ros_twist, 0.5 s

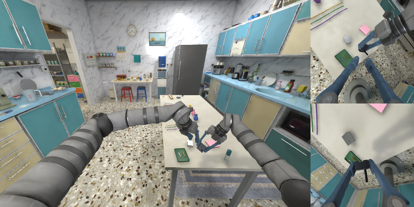R 684 -158 910, 2 43 -90, -36 -84 -41, 39. L 618 -81 1026, 36 -40 -84, -53 -83 17, 23. Camera 110 23 1461, 88 22 -41, 24 -97 0

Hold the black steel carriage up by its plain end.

right_twist: {linear: {x: 0.001, y: 0.000, z: -0.001}, angular: {x: 0.02, y: 0.47, z: -0.99}}
right_gripper: {position: 0.030}
left_twist: {linear: {x: 0.034, y: -0.039, z: -0.080}, angular: {x: -0.01, y: -0.02, z: 0.00}}
left_gripper: {position: 0.023}
